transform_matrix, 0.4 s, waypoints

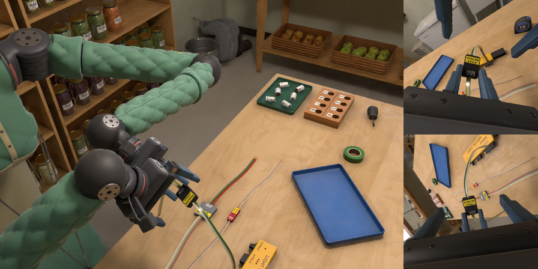R 803 168 252, 12 63 -77, -17 -75 -64, 110. L 763 209 224, 86 22 -47, -14 -77 -62, 32. Camera 1231 -162 874, -55 54 -64, 73 69 -5
right matrix: 0.978 -0.172 0.121 0.803 -0.210 -0.749 0.628 0.168 -0.018 -0.639 -0.769 0.252; gripper: 0.110
left matrix: 0.497 -0.138 0.856 0.763 -0.598 -0.770 0.223 0.209 0.629 -0.623 -0.466 0.224; gripper: 0.032

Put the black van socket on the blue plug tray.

right matrix: 0.978 -0.171 0.120 0.819 -0.208 -0.751 0.627 0.132 -0.017 -0.638 -0.770 0.300
left matrix: 0.503 -0.157 0.850 0.808 -0.530 -0.833 0.160 0.285 0.683 -0.530 -0.502 0.220; gripper: 0.000
